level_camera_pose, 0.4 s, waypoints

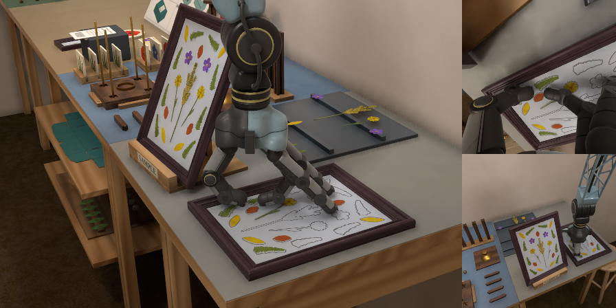R 12 551 948, -2 100 0, 100 2 -7, 16, tips 0 -21 158, 30 124 158, 0 19 160, -30 125 157. Camera 560, -2 44 90, 100 4 0
R503638487498600500600502493016t500500500i500500500m500500500r500500500

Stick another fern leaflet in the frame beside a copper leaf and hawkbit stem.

Ri500502499r500501500
